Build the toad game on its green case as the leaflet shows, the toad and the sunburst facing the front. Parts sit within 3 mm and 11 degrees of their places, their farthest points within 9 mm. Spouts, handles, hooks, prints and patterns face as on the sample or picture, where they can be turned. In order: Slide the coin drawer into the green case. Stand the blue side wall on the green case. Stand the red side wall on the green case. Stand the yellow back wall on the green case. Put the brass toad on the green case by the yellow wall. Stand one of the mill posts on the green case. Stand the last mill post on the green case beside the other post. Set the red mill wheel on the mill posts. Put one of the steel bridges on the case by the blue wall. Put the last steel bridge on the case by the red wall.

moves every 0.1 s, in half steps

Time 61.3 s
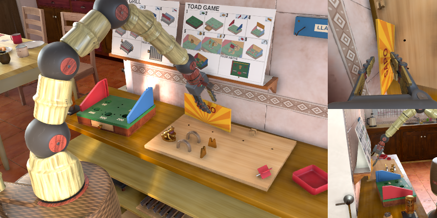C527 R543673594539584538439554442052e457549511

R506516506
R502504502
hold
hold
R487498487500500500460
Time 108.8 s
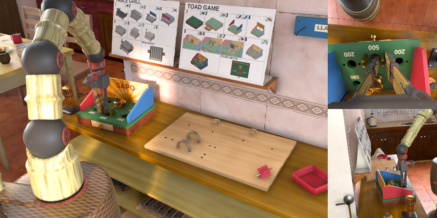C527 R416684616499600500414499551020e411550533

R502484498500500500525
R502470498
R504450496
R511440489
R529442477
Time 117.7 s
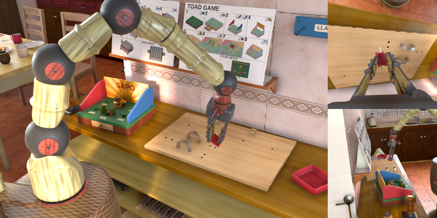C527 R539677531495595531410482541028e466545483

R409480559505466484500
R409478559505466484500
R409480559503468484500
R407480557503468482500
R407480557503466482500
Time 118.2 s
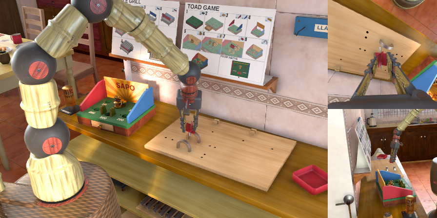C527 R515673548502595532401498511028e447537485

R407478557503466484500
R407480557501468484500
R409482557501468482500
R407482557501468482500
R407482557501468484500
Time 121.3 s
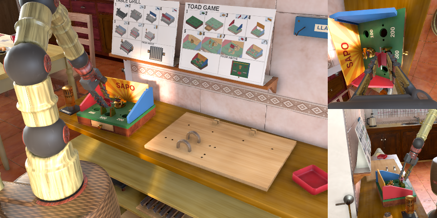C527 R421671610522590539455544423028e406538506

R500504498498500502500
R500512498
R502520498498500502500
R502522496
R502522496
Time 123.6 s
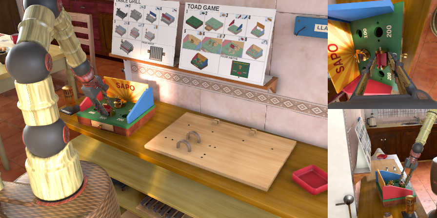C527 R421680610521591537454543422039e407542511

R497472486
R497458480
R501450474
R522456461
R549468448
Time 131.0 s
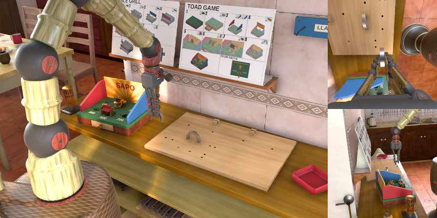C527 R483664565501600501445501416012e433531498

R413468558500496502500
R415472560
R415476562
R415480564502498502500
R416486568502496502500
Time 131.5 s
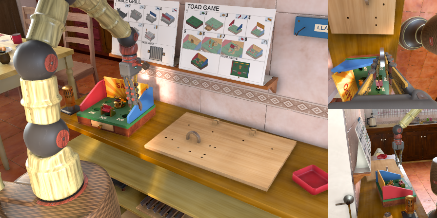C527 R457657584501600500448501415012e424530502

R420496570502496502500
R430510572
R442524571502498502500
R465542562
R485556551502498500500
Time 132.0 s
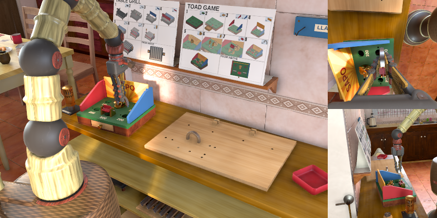C527 R442664602500600500450500414012e421535516

R502560532
R509554518
R508540506
R504522500
R502508498
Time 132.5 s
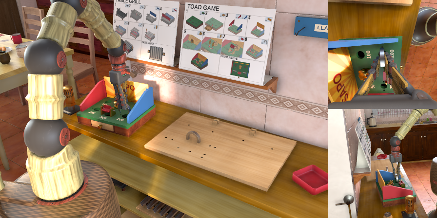C527 R443675606500600501450501413012e423542524

hold
hold
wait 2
R502496496
R504496496
R504496496
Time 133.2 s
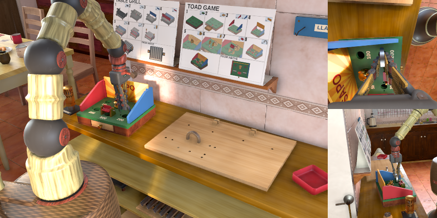C527 R444676606500600501450501413012e423542525

hold
hold
R500502498498500502500
R500510498498500504500
R500516498498500504500
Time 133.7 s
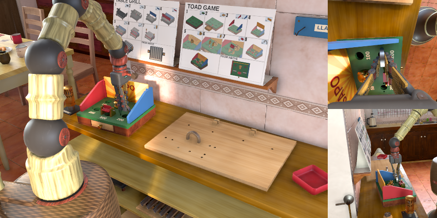C527 R444677606499600500450499414012e423543526

R500516496
R500520494
R500528494
R500524494
hold
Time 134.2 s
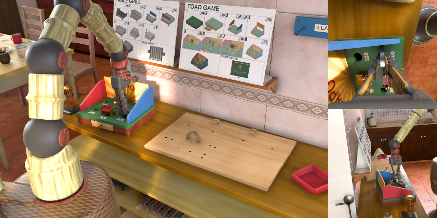C527 R444681606499600499450499413012e424545528

R502506496
R502500498
R502498498
hold
hold
R500496496500500500500
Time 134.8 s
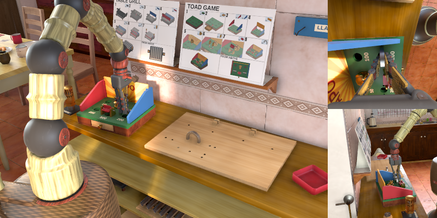C527 R444681606498600499450498414012e424545528

hold
hold
hold
R502496496500500500512
hold
hold
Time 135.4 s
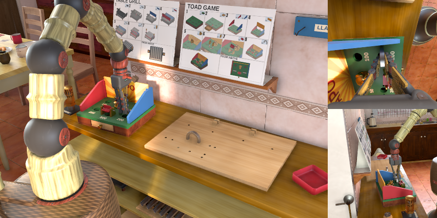C527 R444681606499600499450498413013e424545528

hold
hold
hold
hold
hold
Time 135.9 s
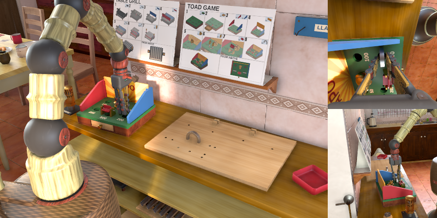C527 R444681606499600499450498414025e424545528

R500486498502500500513
R502474498
R506456496
R511444491
R527438477
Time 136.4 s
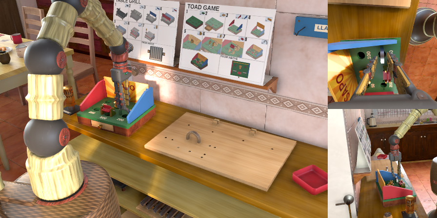C527 R445671605499600500450499413037e423541524

R546444460
R567456445
R581472438500502500500
R587490438498504500500
R591502445498504500500
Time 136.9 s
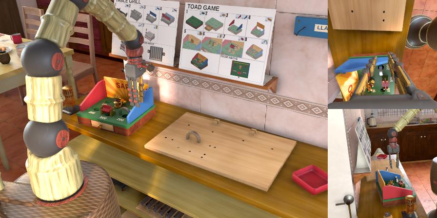C527 R463663592498600500449499414038e429535512

R591514447500504498500
R593518449500504498500
R593518451500504498500
R595516453
R593516453500504498500
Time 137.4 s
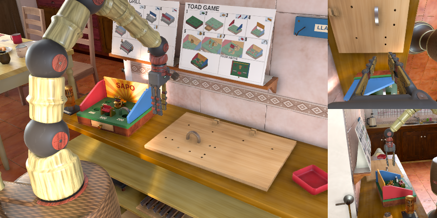C527 R491668577498600500446499416038e440537509

R593516453
R593516453500504496500
R591516453500504496500
R584516454
R574520460500502498500
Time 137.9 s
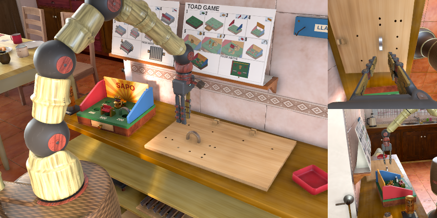C527 R515674565499600501443500418038e453542506

R554526471
R535530480
R515524491
R502516496
R498506500
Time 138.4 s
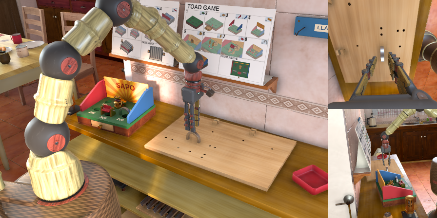C527 R522681561499600501443500418038e460546507

hold
hold
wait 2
R496496498
R494496500
hold
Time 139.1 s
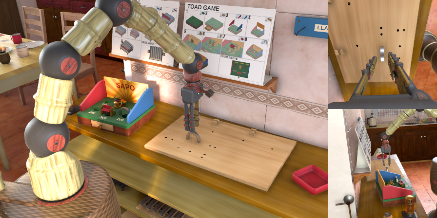C527 R522681562500600501443501418038e459546507

R496496500
hold
hold
R498512498
R498526500
R496536500
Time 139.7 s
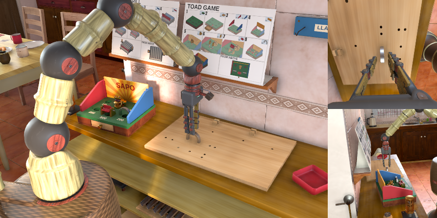C527 R522685562500600501443500418038e461548508

R498534500
R498528498
R496518498
R496508498
hold
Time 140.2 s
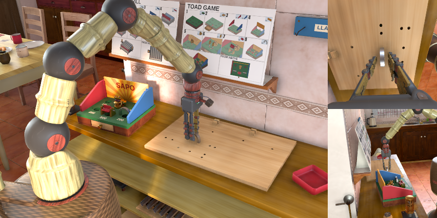C527 R522691562500600501443501418038e463551510

hold
R498496498500500500462
hold
hold
hold
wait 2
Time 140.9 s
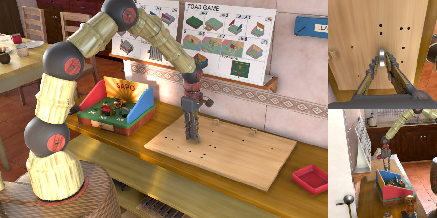C527 R522691562500600501443500418017e463551510

hold
hold
hold
hold
hold
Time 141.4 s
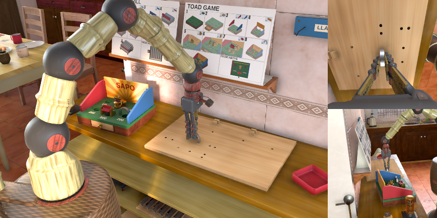C527 R522691562500600501443500418013e463551510

hold
R498486498
R498472500
R492454502
R482442503
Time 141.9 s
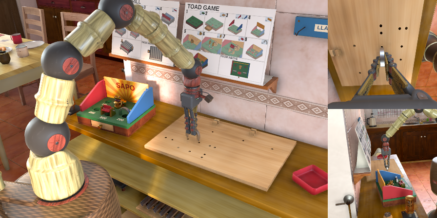C527 R521685562500600501443501418012e461549509

R459436512
R435436521
R418442528
R412446533
R410452537500498500500
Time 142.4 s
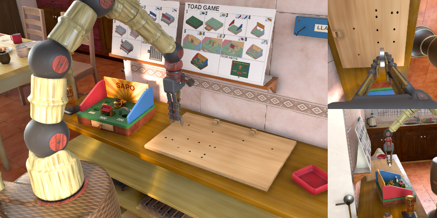C527 R502670569501600501443501418012e447539506

R408454539
R406460541500498502500
R408464545500496502500
R407468549
R407470549500498502500
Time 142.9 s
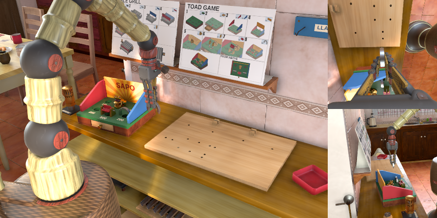C527 R477661582501600500445501417012e434534506

R407474551
R409476553502496502500
R409480557
R409484557
R411488557500498502500
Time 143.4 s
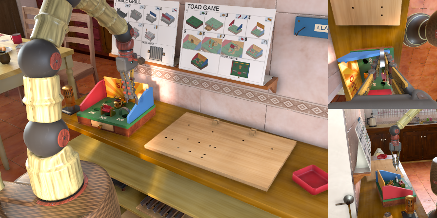C527 R452656597501600500447501416012e424533510

R413490560500496502500
R411494559
R411500559502496502500
R413504558
R413508558
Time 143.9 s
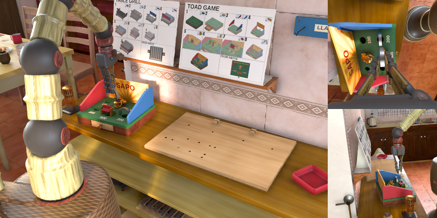C527 R428657614500600500449500414012e416537520

R413516556502498500500
R415528554
R425540546
R438550539
R459554524
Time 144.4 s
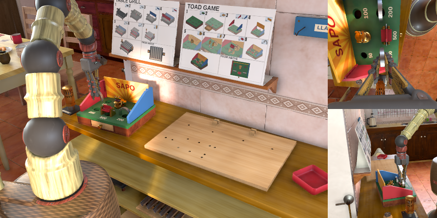C527 R407667627501600500450500413012e407546533

R479552511
R494538502
R500522498
hold
hold
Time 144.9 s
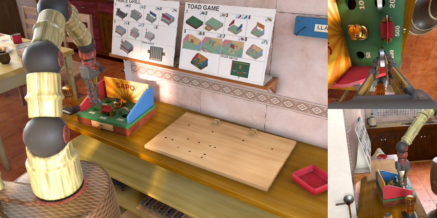C527 R406675628500600501450501413012e406551537

hold
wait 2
R504498496
hold
R504496496
hold
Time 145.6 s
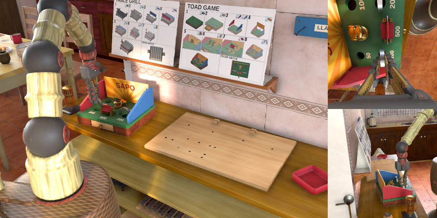C527 R406676628500600501450501413012e406551537

hold
R500502498500500502500
R500508498498502504500
R500514498
R500516498
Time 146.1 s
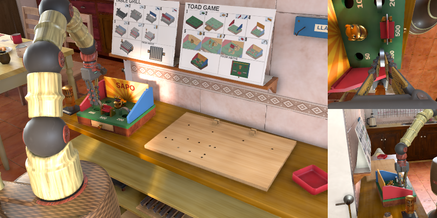C527 R406678628498600499449499414012e407552539

R500520496
R502526494
R502524494
R502516494
R502506496
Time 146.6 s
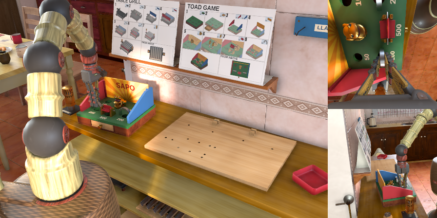C527 R406681628499600500449499414012e407554540

R502498496
R502496496
hold
hold
R502496496500500500512
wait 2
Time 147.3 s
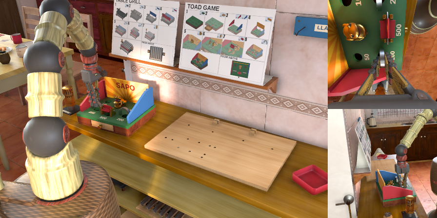C527 R406681628498600499449499414012e407553540

hold
hold
hold
hold
hold
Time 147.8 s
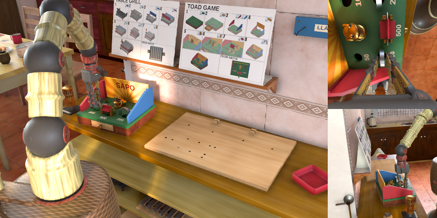C527 R406681628498600499449499414025e407553540

hold
hold
R502486498500500500540
R502474498500500500540
R502450496502500500540
R503432490502500500540
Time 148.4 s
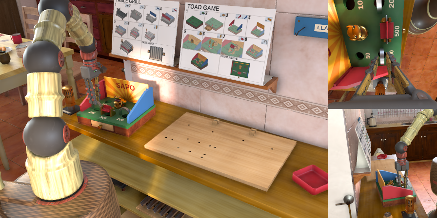C527 R406676628499600499449499414025e407551538

R503414476500500500540
R504412456498500500540
R503420444500500500540
R501432438500500500535
R501444444
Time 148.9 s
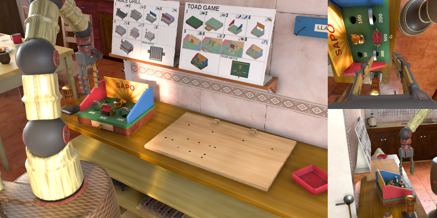C527 R406653615499600501449500414067e407538522

R502456458
R503470472
R503482482
hold
hold
hold
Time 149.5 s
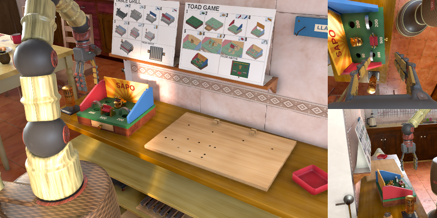C527 R406648610499600500449499414080e407533515

R500496496
hold
R502496496
hold
hold
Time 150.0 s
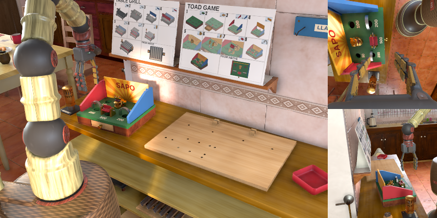C527 R406648610499600500449499414080e407533515

hold
hold
hold
hold
hold
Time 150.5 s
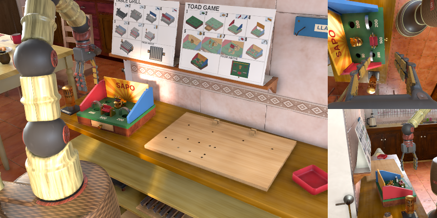C527 R406648610499600500449499414080e407533515

done
